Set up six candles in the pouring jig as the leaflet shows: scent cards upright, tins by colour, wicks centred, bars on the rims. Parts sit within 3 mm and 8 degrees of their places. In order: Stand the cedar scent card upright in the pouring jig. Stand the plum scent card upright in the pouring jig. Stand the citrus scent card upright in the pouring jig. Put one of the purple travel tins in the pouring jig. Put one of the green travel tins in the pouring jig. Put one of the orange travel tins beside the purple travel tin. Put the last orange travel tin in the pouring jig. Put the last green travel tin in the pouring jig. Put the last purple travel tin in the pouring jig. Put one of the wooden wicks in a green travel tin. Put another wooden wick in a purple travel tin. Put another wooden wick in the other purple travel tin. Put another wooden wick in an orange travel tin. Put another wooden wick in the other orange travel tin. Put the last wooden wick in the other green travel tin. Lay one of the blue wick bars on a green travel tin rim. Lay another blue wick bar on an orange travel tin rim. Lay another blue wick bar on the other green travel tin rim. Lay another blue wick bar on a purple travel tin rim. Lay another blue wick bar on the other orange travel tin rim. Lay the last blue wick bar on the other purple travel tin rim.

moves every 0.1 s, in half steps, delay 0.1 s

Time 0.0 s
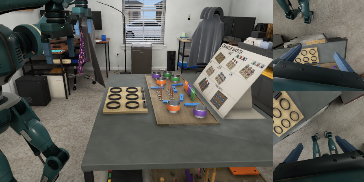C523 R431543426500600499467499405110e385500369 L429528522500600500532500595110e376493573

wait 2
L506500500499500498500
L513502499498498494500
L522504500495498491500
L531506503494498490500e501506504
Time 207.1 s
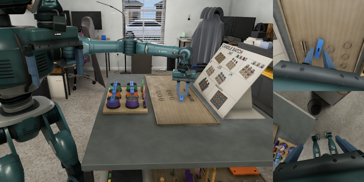C523 R450543371500600499431499428110e383500338 L560602480500600500403500523030e492544510

L501524502
L498512501
hold
L500500500
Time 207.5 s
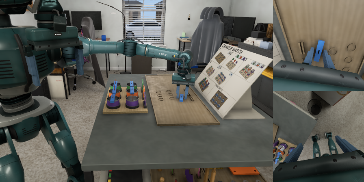C523 R450543371500600499431499428110e383500338 L560606480500600500403500523030e492545509

L500500500500500500478
hold
L500500500
hold
hold
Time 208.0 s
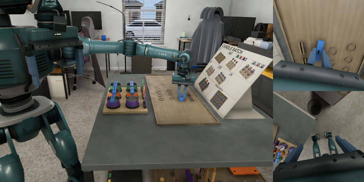C523 R450543371500600499431499428110e383500338 L560606480500600500403500523018e492545510

hold
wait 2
L500486500
L500468500
L500444500
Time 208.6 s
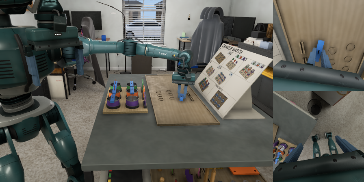C523 R450543371500600499431499428110e383500338 L560604480500600500403500523017e492545510

L499426498
L488410496
L470408490500498500500
L442430477500492500500
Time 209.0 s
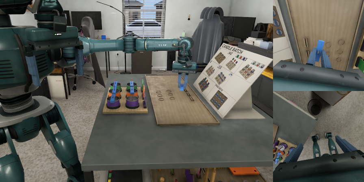C523 R450543371500600499431499428110e383500338 L558588480500600500403500523017e491541511

L415460468501488502500
L400480463499488503500
L395488461498486501500
L394492459498486501500
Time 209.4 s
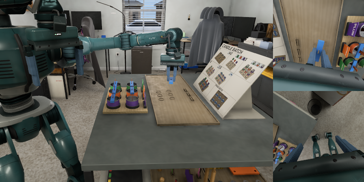C523 R450543371500600499431499428110e383500338 L541579473501600500401501515017e486539520

L395490461499486503500
L395490461499486503500
L394490459499486503500
L394492459499486503500
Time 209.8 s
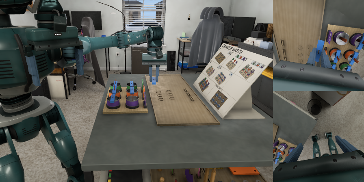C523 R450543371500600499431499428110e384500338 L519577465501600500400501505017e481538527

L397496460501486502500
L412518465
L434540474499496503500
L462548485
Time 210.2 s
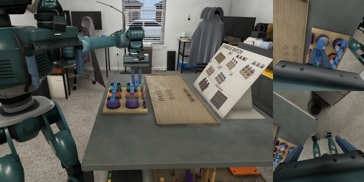C523 R450543371500600499431499428110e384500338 L499578457501600501400501497017e480537528

L485540495
L497524499
hold
hold
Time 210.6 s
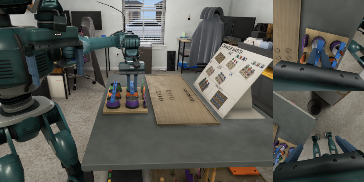C523 R450543371500600499431499428110e383500338 L496585456500600500400500496017e479538528

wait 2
L499502498
L499504496
L499506496501500502500
L500508500
L500510500
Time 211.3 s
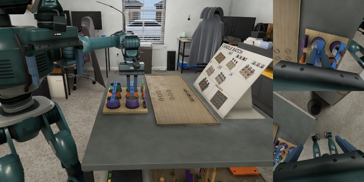C523 R450543371500600499431499428110e383500338 L496586455500600500400500496017e480538528

L500510500
L500510500
L500510500
L500510500
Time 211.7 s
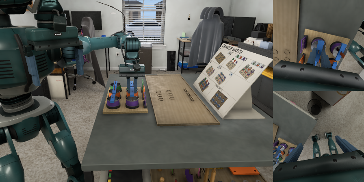C523 R450543371500600499431499428110e383500338 L496588455500600501400500496017e480538528

L500510500
L500510500
L500510500
L500510500
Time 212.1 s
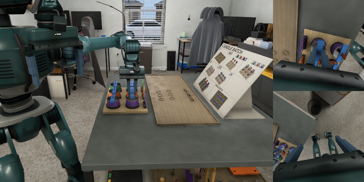C523 R450543371500600499431499428110e383500338 L496590455500600501400500496017e480538528

L501510502
L501510502
L500510500
L499510498
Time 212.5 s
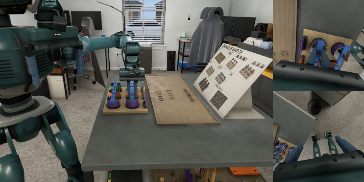C523 R450543371500600499431499428110e383500338 L496592456500600501400500496017e479538528

L499510498
L500510500
L500510500
L500508500
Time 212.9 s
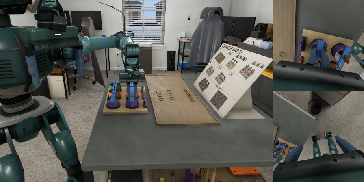C523 R450543371500600499431499428110e383500338 L496594455500600501400500496017e480539528

hold
L500502500
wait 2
L500502500500500500510
L500502500500500500506
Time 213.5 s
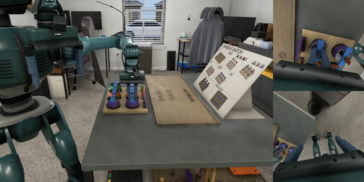C523 R450543371500600499431499428110e383500338 L496595455500600501400500496017e480539528

hold
hold
L500492500
L500478500
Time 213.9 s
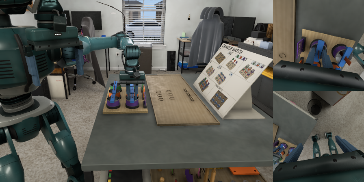C523 R450543371500600499431499428110e383500338 L496595455500600501400500496023e480539528

L503458501
L505436502
L523426510500498500537
L553428520
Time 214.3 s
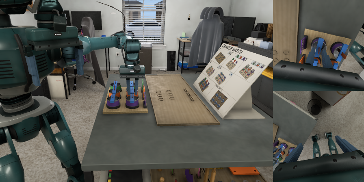C523 R450543371500600499431499428110e383500338 L496587456500600501400500496023e480538528

L578442530
L592458533
L597470535
L592476533
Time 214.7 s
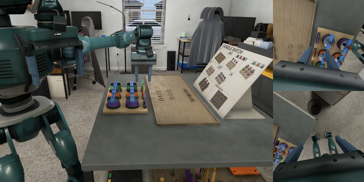C523 R450543371500600499431499428110e383500338 L511574461499600500400499496052e481538527

L577480528501500497500
L555486520
L533492513
Re500500500 L515496505e501492497
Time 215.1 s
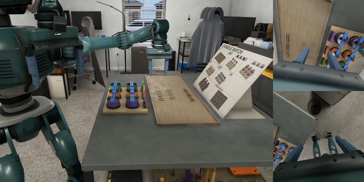C523 R450543371500600499431499428110e383500338 L527570467499600500400499496060e484538523

hold
hold
hold
hold
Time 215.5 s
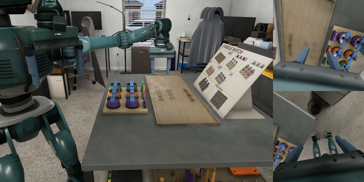C523 R450543371500600499431499428110e383500338 L529569468500600500400500496060e484537523

hold
hold
hold
hold
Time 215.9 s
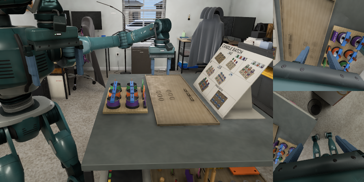C523 R450543371500600499431499428110e383500338 L529569468500600500400500496060e484537523

hold
hold
hold
hold
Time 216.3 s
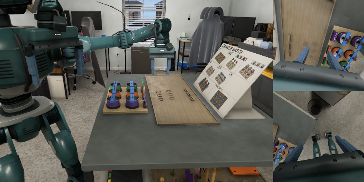C523 R450543371500600499431499428110e383500338 L529569468500600500400500496060e484537523

done
